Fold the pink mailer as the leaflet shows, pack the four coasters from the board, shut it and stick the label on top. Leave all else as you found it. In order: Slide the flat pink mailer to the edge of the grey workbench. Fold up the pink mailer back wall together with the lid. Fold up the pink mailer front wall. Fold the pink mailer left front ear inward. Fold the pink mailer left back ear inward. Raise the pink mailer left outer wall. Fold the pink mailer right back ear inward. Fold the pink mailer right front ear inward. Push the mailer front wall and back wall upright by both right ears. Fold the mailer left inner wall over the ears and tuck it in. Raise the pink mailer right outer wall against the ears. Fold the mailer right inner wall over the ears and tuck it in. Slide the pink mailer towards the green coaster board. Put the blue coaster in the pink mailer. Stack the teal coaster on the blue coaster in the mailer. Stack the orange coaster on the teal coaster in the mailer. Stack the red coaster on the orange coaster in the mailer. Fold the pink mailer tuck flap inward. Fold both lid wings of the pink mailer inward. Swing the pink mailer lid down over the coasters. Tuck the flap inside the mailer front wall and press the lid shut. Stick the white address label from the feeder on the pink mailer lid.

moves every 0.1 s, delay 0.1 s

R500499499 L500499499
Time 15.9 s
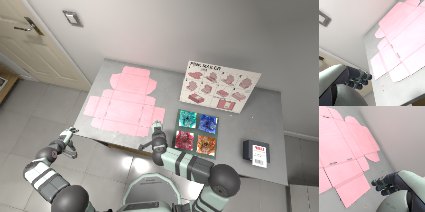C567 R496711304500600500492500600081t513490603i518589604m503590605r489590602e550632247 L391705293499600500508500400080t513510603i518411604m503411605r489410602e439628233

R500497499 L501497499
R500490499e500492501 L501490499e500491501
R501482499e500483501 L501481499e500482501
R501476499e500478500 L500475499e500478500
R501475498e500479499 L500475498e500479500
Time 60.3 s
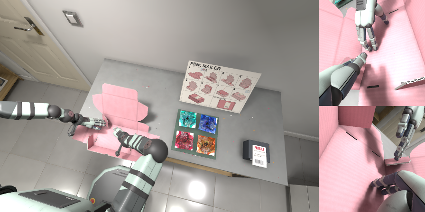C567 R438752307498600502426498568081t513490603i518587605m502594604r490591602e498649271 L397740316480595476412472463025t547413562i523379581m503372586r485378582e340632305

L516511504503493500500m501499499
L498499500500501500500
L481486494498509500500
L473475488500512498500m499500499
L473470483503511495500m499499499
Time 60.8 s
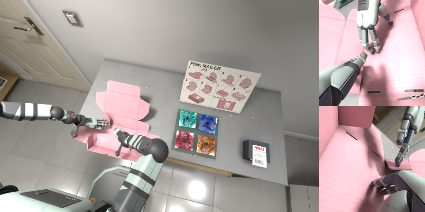C567 R438752307498600501426498567081t513490603i518587605m502594604r490591602e498649271 L397739316480595477411473462025t547413562i523379581m504371585r485378582e342634306

L473469481505510492500m499500500
L471473481506509490500m500501501
L466489482506506488500
L461506484506503485500
L459515487506502484500
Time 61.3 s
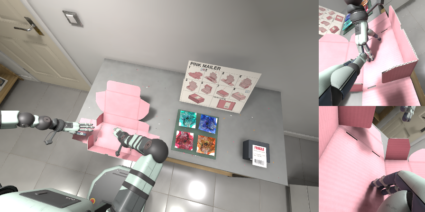C567 R438752307498600502426498568081t513490603i518587605m502594604r490591602e498649271 L380728307496599489404493475025t547413562i523379581m504371586r485378582e316627293

L461516488506501485500
L476511492504501491500
hold
L501500500
hold
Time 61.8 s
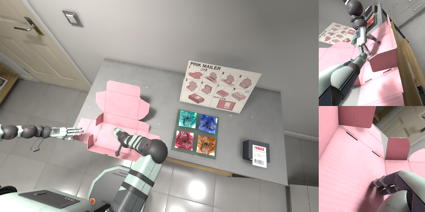C567 R438752307499600502426498568081t512490603i518587605m502593604r490591602e498650271 L368734303514599496404512477025t547413562i523379581m504371586r485378582e298637276

L499502498501499500500
L488515490503499495500
L478529481506499490500
L472536476507498488500
L471537476507497489500e504527503
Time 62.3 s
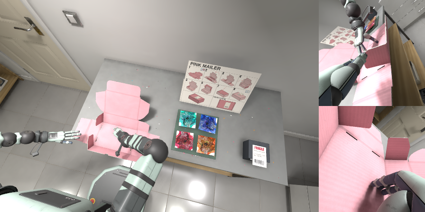C567 R438752307499600502426498568081t513490603i518587605m502593604r490591602e498649271 L362742298523597502406523476025t547413562i523379581m504371586r485378582e296641273

L475536481506497490500e513534513
L481534485504497491500e518543514
L487536486503496493500e521552508
L492539486503493494500e523559497
L499536491502491495500e520554488
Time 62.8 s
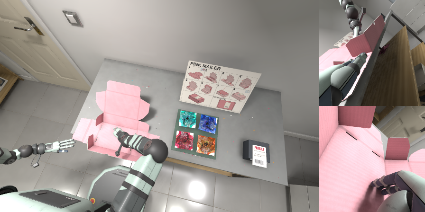C567 R438752307498600502426498568081t513490603i518587605m502593604r490591602e498649271 L350764289539591513413541472025t547413562i523379581m504371586r485378582e305669276

L506526502501491498500
L510515514500493500500
L512506521500495501500
L510496520500498502500
L507484511499501503500
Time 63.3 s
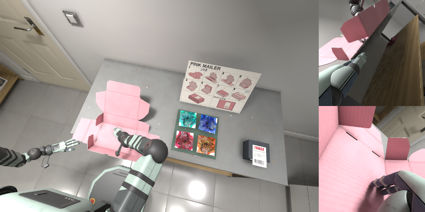C567 R438752307498600502426498568081t512490603i518587605m502593604r490591602e498649271 L355772295539590517418543463025t547413562i523379581m504371586r485378582e310678274

L504475504499503503500
L506470506499504503500
L509469509499507503500
L514468514499510503500i499500501
L519470518499514502500i499499499
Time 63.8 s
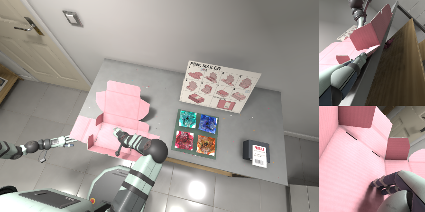C567 R438752307499600502426498568081t512490603i518587605m502593604r490591602e498649271 L358758299535593513412537470024t547413562i523381583m504371586r485378582e307662282

L524476520499517501500
L526483520499518501500
L524490520500519501500i500499498
L523494520500519501500m500498498
L525496520500518502500
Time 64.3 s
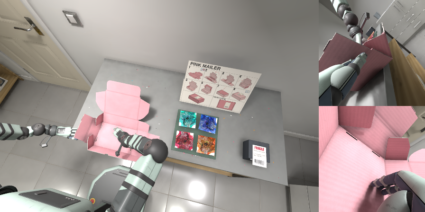C567 R438752307498600502426498568081t513490603i518587605m502593604r490591602e498649271 L370749310535594501406535500025t547413562i522380581m506371585r485378582e315650293

L528497515500514505500m497500500
L529498505501507508500e524487515
L528499497501502511500i500500501
L525499494501500512500m495503504
L515499496501499509500m494504505
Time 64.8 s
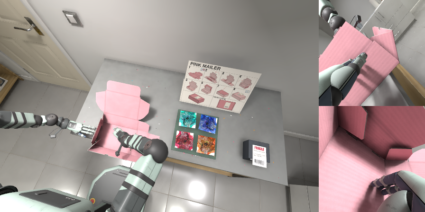C567 R438752307499600502426498568081t512490603i518587605m502593604r490591602e498649271 L384747313524597496405524517027t547413562i522379581m507368581r485378582e329645301

L498499500500499499500m494504505
L485495503498499492500m493505506
L480487504498498491500i500500499
R501497496 L479480505499498492500m493503503
R501478496 L475476507499499494500m496501500
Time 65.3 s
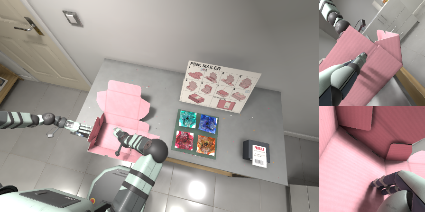C567 R438752307499600501426498568081t512490603i518587605m502593604r490591602e498649271 L380742314531595495406531517023t547413562i522380582m502374589r485378582e326644300

R501460498499499499500 L470475506499499498500m499500500
R504453497m500499500r500499500 L468473505500498501500m503497497
R515459494498498499500t500499500i500502499 L470470503501495505500i500500501m504496496
R531472489497497499500e523474482 L475467502501492510500
R544484485496497498500r500501500e528482477 L493467499501491513500
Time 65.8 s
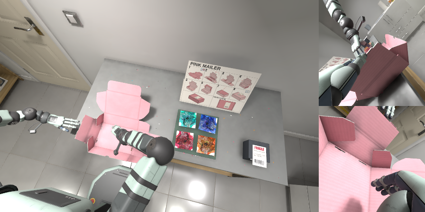C567 R442733305501600499424502566081t513489603i518587605m503590605r490590602e502633268 L364728318530595497405530511025t547413562i522379581m502372587r485378582e316632293

R550490484496497498500 L523471493500491514500e515454497
R550491485496496498500 L543475488499491515500i500500499e527458502
R549492485496496498500 L548478485499491515500
R548492484496496498500 L548481487500492513500i500500499
R548491484496496497500 L549488490500492510500
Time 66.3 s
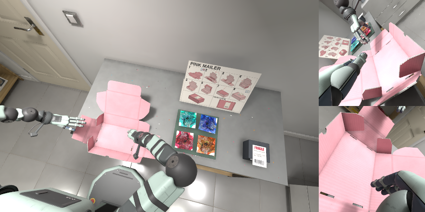C567 R469727296505600491421509560081t513489603i517586605m503590605r490591602e516624254 L378714314504600499400504494025t547413562i522380581m503371586r485378582e325608291

R547491484496496497500 L551496495500492506500
R547492484496496498500 L551504500500492501500
R548492485496497498500 L551510504501493498500i500500501
R547491485496497497500 L550512505501493497500
R538493487496497497500 L540509503500494497500
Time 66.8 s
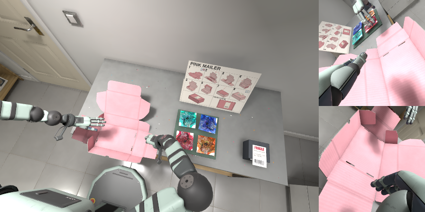C567 R496723288510598485417516553081t513489603i517586605m503590605r490591602e524618241 L406715313498600500402498479025t547413562i522379581m503371586r485378582e348605298

R519496493e502500496 L520504501
hold
L497499499501500499500
hold
hold
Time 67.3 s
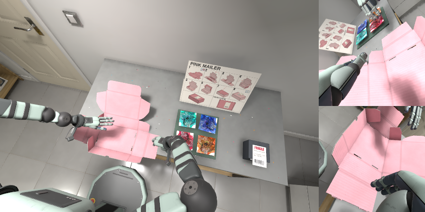C567 R503721285512598482416519551081t513489603i517586605m503590605r490591602e525616237 L414717314500600500403500475025t547413562i522380582m503371586r485378582e355608301

hold
hold
R499500500 L498500500
hold
hold
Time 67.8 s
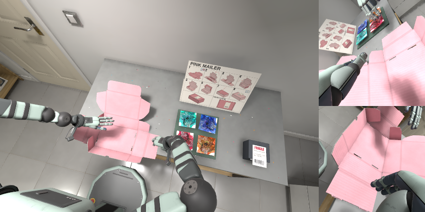C567 R503722285512598482416520551081t513489603i517586605m503590605r490591602e525616238 L414717314500600500403500475025t547413562i522380582m503371586r485378582e355608301

hold
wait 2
Lt509505502i500501501
Lt524527513i498504504m500504503r501501501
Lt520556527i497506505m500509504r502502502
Lt493580532i496507505m500512503r503507504
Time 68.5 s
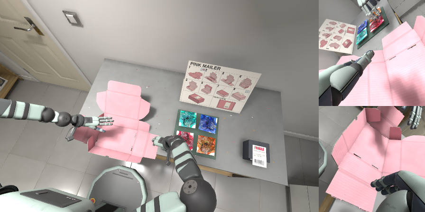C567 R503722285512598482416520551081t513489603i517586605m503590605r490591602e525616238 L414717314500600500403500475036t563427570i521382584m503374588r486379583e355608301

Lt455587518i497506504m500511501r503507504
Lt446565501m500506500
Lt463535492m500505500r501503501
Lt483516491r501503501
Lt494506494
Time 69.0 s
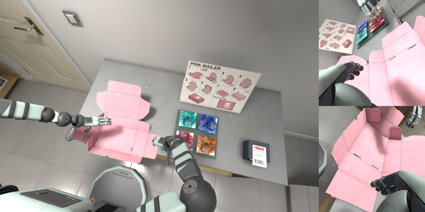C567 R503722285512598482416520551081t513489603i517586605m503590605r490591602e525616238 L414717314500600500403500475080t516529592i518389589m503389591r489388588e355608301

Rt501500500i500504499 Lt496503496
Rt517510502i501506498m500504500 Lt498501499
Rt542535496i502520490m500512497r499507498
Rt548560481i504525484m500523492r497518492
Rt527574465i504526480m501530485r496523487
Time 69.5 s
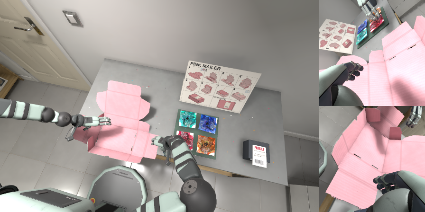C567 R503722285512598482416520551071t554520600i520604597m503603602r489599599e525616238 L414717314500600500403500475080t512531589i518389589m503390590r490389588e355608301

Rt496565463i503518483r497518488
Rt483541475i501508491m500512491r498510492
Rt484520488i501502497m500506495r499506494
Rt491506497i500501499m500505496r499504495
R500502502t495502500i500501499r500504496 L501503499t500498502i500503502m500502502r500503502
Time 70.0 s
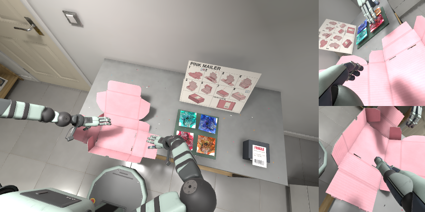C567 R503722285512598482416520551025t549587562i522621581m504628587r485619585e525616238 L414717314500600500403500475080t512531589i518389589m503390590r490389588e355608301

R503512515499499499500 L510519496500499500500t500495505i500506505m500505505r500506505
R507521529498499498500 L518536493t500492507i500509507m500508507r500509507
R509526536497499498500 L520544494500499500500t500490507i500511508m500510508r500510508
R509527536497499497500 L518545495t500492505i500511507m500511507r500511507
R508526534498499497500 L514545494t500494503i500511507m500511507r500511506
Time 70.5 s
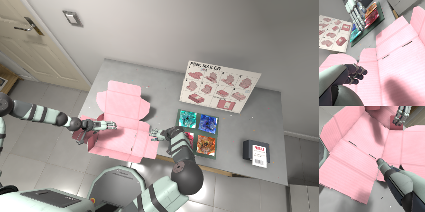C567 R507731298515597479416524549025t547587562i522621581m504629587r485622582e520624249 L422732312500600500403500474080t512522597i517400598m503399599r490400597e363620305

R507525534498499497500 L510542494t500495503i500504503m500505503r500506503
R506525534498499497500 L504534496t500495503i500505503m500505503r500505503
R500523532498499498500 L499526498t500494504i500504502
R482516524 L496518498t500499500i500504502m500502501e498519500
R469510511500501499500 L495511498t500488502i500509503m500506501e496513500
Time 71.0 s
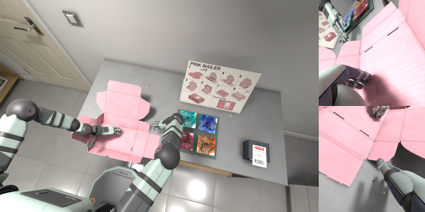C567 R509745316519595474416529546025t547587562i522621581m504629587r485622582e507645265 L426752310500600500403500474080t512514602i517410604m504409605r490410602e371640307

R474504488500502499500 L494508498t500497501i500501500m500501501
R484499468500503500500 Li500498499
R485490464500505502500i502500500e524474484 Le503505500
R480483469499506502500e522474482 Lt500496501i500501501
R473478476499507502500e514475486 Lt501487502i500505501m500505501
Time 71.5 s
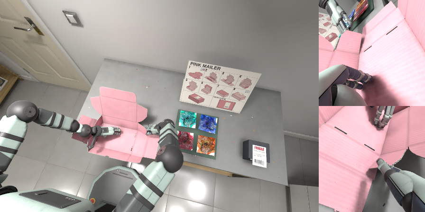C567 R495743304515595472420528552025t547587562i522621581m504628587r485622582e512637262 L425752310502600501403502474080t512510603i517414605m504409604r490410602e369642307

R467478482499508501500e506477492 Lt501483504i500506502m500507502
R461483488498509500500e499485499 Lt501488503i500503501m500506502
R458489494498509499500 Lt501493502i500501500m500505501
R458497501499510499500 Lt501496501i500499500m500504502
R461505506501512499500m500498502 Lt501498500i500498499m500504501
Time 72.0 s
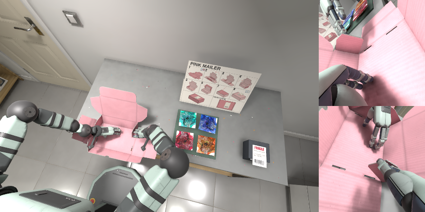C567 R475736299511594468430530565024t547587562i523621581m503628587r485622582e511629262 L425752310501600501403502474080t512508604i517416606m504408604r490410602e370642307

R466511509502512500500m501501498 Lt500499500i500497499
R472514509503512501500 Lt500499500m500503501
R480516510503510500500m501504495 Lt500500501i500497499
R489512507502506499500i499500500m501504494r500498502 L496506498i500497499
R503498498500498499500m500503496
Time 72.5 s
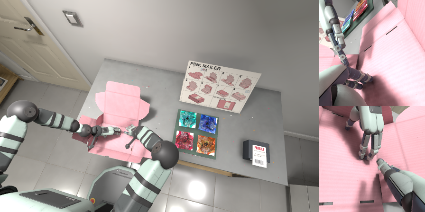C567 R462743304505595470444527578024t547587562i523621581m504626589r485622582e505635266 L425752310502600501403502474080t512509604i517415606m504408604r490410602e370642307

R515482488499491501500r500499501 Lt501500500i500497499
R517472478500488501500r500502498e520476481
R513467471502487501500e522473476 Lt500499500
R509464468504487501500e521470472
R506467470504489500500e518474473
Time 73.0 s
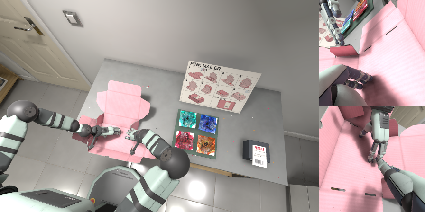C567 R469729292509596475429524566024t547587562i522621581m504627589r485622582e514623256 L425752310502600501403502474080t512510603i517413605m504408604r490410602e370642307

R503481482502494500500 Lt501499500
R500494495 Lt501500500
R499500500
hold
hold
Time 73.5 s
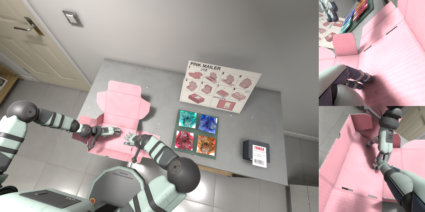C567 R470724288511597478425523563024t547587562i522621581m504627589r486622582e517619252 L425752310502600501403502474080t512510603i517413605m504408604r490410602e370642307

Lm500502501
R507500493501497500500
R521503481502491501500
R533505471503487502500
R537505468503486502500
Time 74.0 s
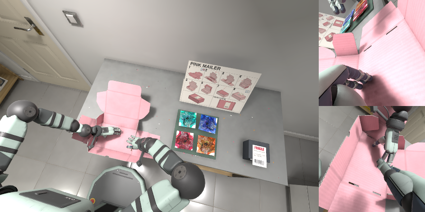C567 R476725282512597480420521556024t547587562i522621581m504627589r486622582e520619248 L425752310502600501403502474080t512510603i517413605m504408604r490410602e370642307

R536506468503486502500
R534509468503486502500 Lt501500500
R530515468503487502500 Li501498499
R525524468502489502500e511516480
R518530470501492502500
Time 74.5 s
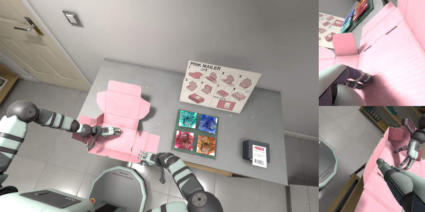C567 R494731265511599489408514535024t547587562i522621581m504627589r486622582e530622230 L425752310501600501403502474080t512510603i517413605m504408604r490410602e370642307

R511534470500495502500
R499534473501499502500
R484534479502503502500
R471531490503506500500
R463526502503509497500
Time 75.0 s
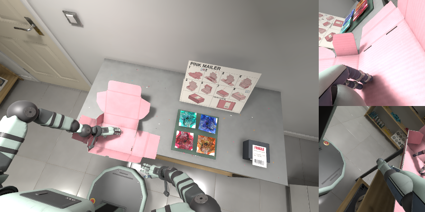C567 R494750251508599492406510533024t547587562i522621581m504627589r486622582e533635226 L425752310502600501403502474080t512510603i518414605m504408604r490410602e370642307

R469513513502509496500
R489492522
R503478528499502499500e498484505
R504474530497502500500r500498502 L496506498
R496475530496503499500r499498502
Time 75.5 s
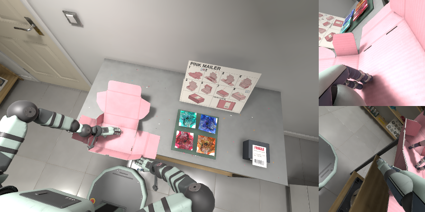C567 R486749261511599492411514543024t547587562i522621581m504627589r486622583e531639234 L425752310502600501403502474080t512510603i518414605m504408604r490410602e370642307

R487476528495505497500
R479479522493507496500r498501498
R475482515491510495500r499503496
R473485508491512494500
R471488503491513493500
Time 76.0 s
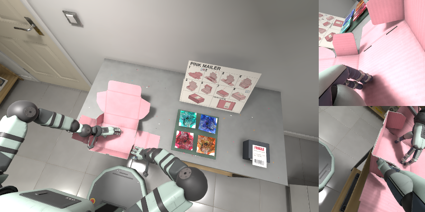C567 R477738273516596477418525551023t547587562i522619583m504626589r485621582e524630245 L425752310502600501403502474080t512510603i518414605m504408604r490410602e370642307

R470491499491514493500i501501498
R468495496492514494500
R466499492494515495500i501502498
R467503490495515496500i501501499
R471506488495514497500i501501499e479513519
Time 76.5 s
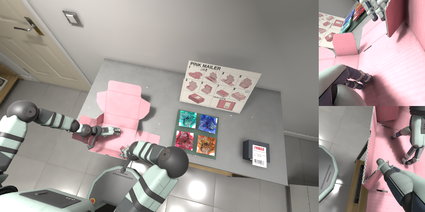C567 R461735270517590459438542566024t547587562i522621581m504627589r485622581e511626260 L425752310502600501403502474080t512510603i518414605m504408604r490410602e370642307

R475509486496512498500
R489506492
R512496506502494501500i502500500
R523491513503489503500
R515494507502493502500
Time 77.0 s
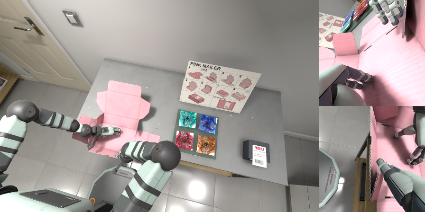C567 R457736269516589456443544569024t547587562i523621580m504627589r485622581e506630265 L425752310501600501403502474080t513510603i518413605m504408604r490410602e370642307

Ri500499501
hold
R499500500
Ri500499501
R501499501500499500500
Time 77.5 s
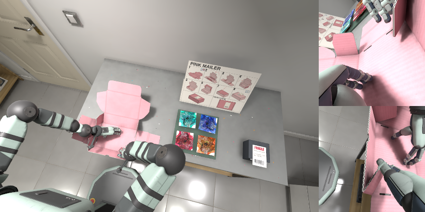C567 R459735270516589458440543567024t547587562i523621581m504627589r485622581e509628262 L425752310502600501403502474080t513510603i518413605m504408604r490410602e370642307

R509488509504496502500
R519476518508492505500i499499501
R521471521509493508500i499500500
R518472520508496511500
R511483516504502513500
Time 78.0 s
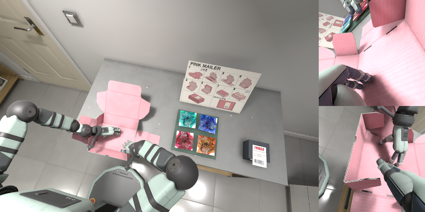C567 R467724279509595471429527566024t547587562i522620582m504627589r485622581e519621249 L425752310501600501403502474080t512510603i518413605m504408604r490410602e370642307

R506495512501507514500
R503502509499509515500
R501504508498510515500
R500505507497510515500
R500504507497510515500
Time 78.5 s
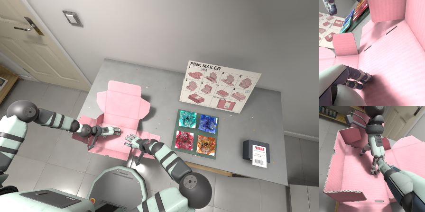C567 R468724284481594471435510575024t547587562i522620582m504627589r485622581e526627241 L425752310501600501403502474080t512510603i518413605m504408604r490410602e370642307

R499503508498511515500
R499503508498511515500
R499503508498510516500
R498503508498510516500
R498502508498510515500
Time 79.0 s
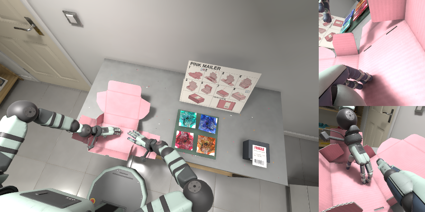C567 R467725288449582474449496586024t547587562i522620582m504627589r485622581e530637236 L425752310501600501403502474080t512510603i518413605m504408604r490410602e370642307

R498501508498510515500
R497501509497510515500
R497501509497510515500
R497501509498510515500
R497500509498510515500
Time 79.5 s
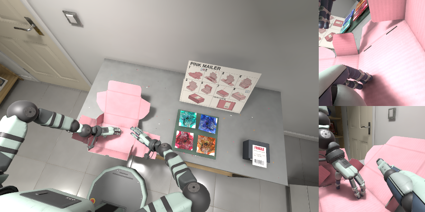C567 R466726293424563482468489594024t547587562i522620582m504627589r485622581e530648234 L425752310502600501403502474080t512510603i518413605m504408604r490410602e370642307

R496499510498510515500
R496499510498511515500
R496499510498511515500
R496499511498510515500
R496498511498510515500
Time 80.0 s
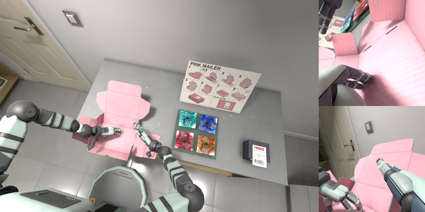C567 R464724299407538497491486599024t547587562i522620582m504627589r485622581e528660232 L425752310501600501403502474080t512510603i518413605m504408604r490410602e370642307

R496497511497510515500
R497497511497510515500
R497497512498510515500
R497496513498510515500
R496496512498510514500e489521496
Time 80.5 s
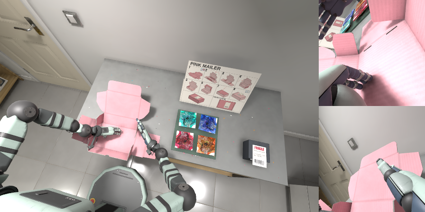C567 R462722306401510513512491599024t547587562i522620582m504627589r485622581e524672231 L425752310502600501403502474080t512510603i518413605m504408604r490410602e370642307

R497497507499507509500
R499499502
hold
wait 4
R498499500
hold
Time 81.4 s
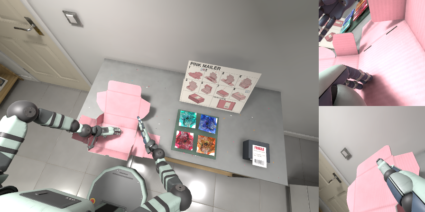C567 R462721309402499521521494598024t547587562i522620582m504627589r485622581e521678230 L425752310502600501403502474080t512510603i518413605m504408604r490410602e370642307

hold
hold
Rt502499500
Rt518485506i499498502m500501498r501499501
Rt525458520i497494505m500495502r502497503
Rt510430531i496492507m500486505r503494505
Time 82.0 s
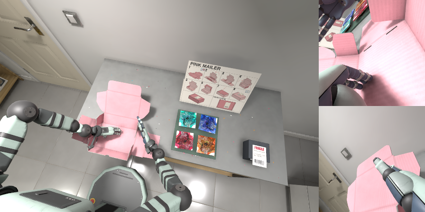C567 R462721309402500521521494598031t557579566i521619583m504626589r485621582e521678230 L425752310502600501403502474080t512510603i518413605m504408604r490410602e370642307

Rt474414528i497493506m500485502r503494504
Rt443424511m500492498r503493503
Rt454450496m500498497
Rt474475490
Rt490489492r500499500
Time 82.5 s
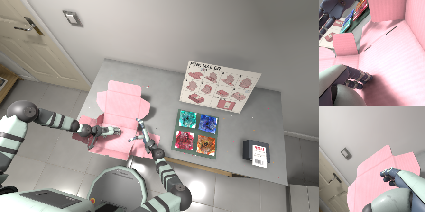C567 R462721309402500521521494598081t520475595i518611590m504611591r490612588e521678230 L425752310502600501403502474080t512510603i518413605m504408604r490410602e370642307

Rt498496495
Rt496499498
R493502502496500501500t498500499
R484505504490500502500
R484510505488500502500
